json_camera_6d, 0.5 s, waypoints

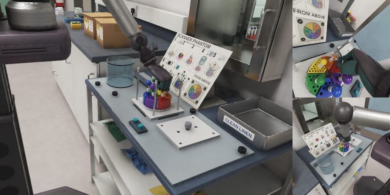R 67 -18 1042, -4 89 45, 88 25 -40, 0, tips 35 65 102, 20 43 62, 5 40 62, -10 38 59, -22 38 55. Base. Camera 1317, 6 -89 -44
{"arm": {"position": [0.067, -0.018, 1.042], "rotation": [0.470, -0.377, 0.798, 0.881, 0.246, -0.404], "gripper": 0.000, "thumb": [0.035, 0.065, 0.102], "index": [0.020, 0.043, 0.062], "middle": [0.005, 0.040, 0.062], "ring": [-0.010, 0.038, 0.059], "little": [-0.022, 0.038, 0.055]}, "base": [0.000, 0.000, 0.000]}

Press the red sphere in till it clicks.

{"arm": {"position": [0.057, 0.003, 1.050], "rotation": [0.472, -0.369, 0.801, 0.880, 0.255, -0.401], "gripper": 0.000, "thumb": [0.035, 0.066, 0.101], "index": [0.020, 0.041, 0.064], "middle": [0.005, 0.040, 0.065], "ring": [-0.010, 0.037, 0.058], "little": [-0.022, 0.038, 0.055]}, "base": [0.000, 0.000, 0.000]}
